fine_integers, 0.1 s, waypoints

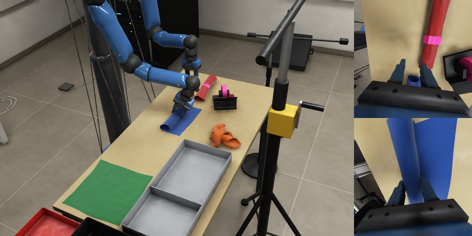R 429 -144 36, -41 0 -91, 91 0 -41, 42. L 400 89 106, -1 0 -100, 100 0 -1, 40. Base. Camera 1190 -1476 1165, -40 69 -60, 89 46 -6
42909,-14375,3592,-19885,-19910,4240,4223,40035,8938,10617,-22162,-22223,86,4005,0,0,0

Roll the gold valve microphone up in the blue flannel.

43178,-14378,3672,-19602,-19620,4668,3358,40056,8954,10697,-22164,-22224,88,4006,1,0,0
